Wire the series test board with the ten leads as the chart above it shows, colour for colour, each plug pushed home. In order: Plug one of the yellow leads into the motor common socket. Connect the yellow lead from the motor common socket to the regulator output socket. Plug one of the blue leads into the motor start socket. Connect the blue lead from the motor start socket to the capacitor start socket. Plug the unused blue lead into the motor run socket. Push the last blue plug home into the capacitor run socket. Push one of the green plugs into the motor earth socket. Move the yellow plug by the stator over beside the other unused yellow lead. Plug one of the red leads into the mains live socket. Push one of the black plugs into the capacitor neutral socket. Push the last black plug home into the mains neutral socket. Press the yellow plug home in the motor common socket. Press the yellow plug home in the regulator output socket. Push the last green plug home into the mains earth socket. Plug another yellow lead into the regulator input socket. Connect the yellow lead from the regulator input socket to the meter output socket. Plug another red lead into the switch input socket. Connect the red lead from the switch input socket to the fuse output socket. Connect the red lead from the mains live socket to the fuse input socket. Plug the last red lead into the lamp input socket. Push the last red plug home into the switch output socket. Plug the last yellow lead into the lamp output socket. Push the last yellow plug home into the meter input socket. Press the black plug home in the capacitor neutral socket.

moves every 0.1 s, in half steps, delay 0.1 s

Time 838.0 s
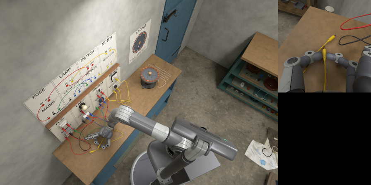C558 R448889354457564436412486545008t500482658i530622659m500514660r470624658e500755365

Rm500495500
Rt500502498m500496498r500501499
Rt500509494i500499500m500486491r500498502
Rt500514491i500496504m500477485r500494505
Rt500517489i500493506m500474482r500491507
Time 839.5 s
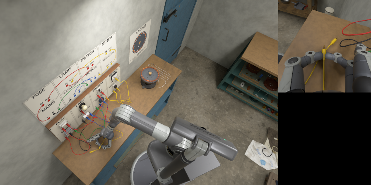C558 R451885352457564436412485545005t500484659i530604673m500512661r470605672e501750364

Rr500498501
hold
hold
hold
R506496500497500499500r500498501
R515490500495502498500
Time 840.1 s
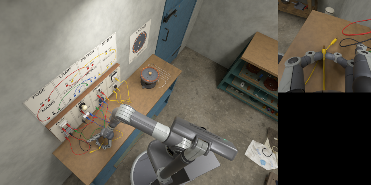C558 R451885352457564436412485545005t500484659i530606672m500512661r470603673e501750364

R527482502493504494500e507486506
R536474505491504493500e510480509
R545470506486506492500e516478519
R549466509484508493500t500510494i500502498m500485491r500498501
R545460517484510498500t500512493m500483489
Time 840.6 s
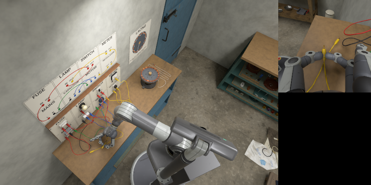C558 R459880352457561433413494550005t500484659i530606672m500512661r470602674e504745367

R544456526484512502500t500513492m500480488
R544450536483514507500t500515491m500478486r500499500
R542446542482516509500t500516490m500476484
R538444543483518511500t500517488m500474481r500498501e548482556
R536444544484518513500r500497501e548484552
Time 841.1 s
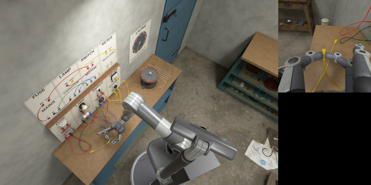C558 R471866360447549431421500561005t500484659i530602674m500512661r470599675e514738380

R535446544484516515500e550484551
R530446544484516515500r500497501e551486549
R523444542486514514500
R518444540486514514500
R516446541487514516500
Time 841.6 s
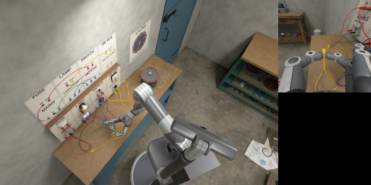C558 R479850373431532436432500573005t500484659i530602674m500512661r470596676e528732392

R516446541489514515500
R516446541489514515500
R515446539489514515500e546490525
R512446536489514515500e542490520
R504444533489514517500e544488519
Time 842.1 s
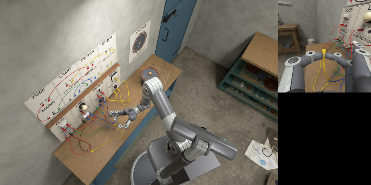C558 R483835384419516444443499582005t500484659i530602674m500512661r470595676e542728400

R498442527489514517500e543488516
R493444520489514517500e537488511
R487444516489514517500e533488507
R484442515490514519500e530488505
R486442514492516518500
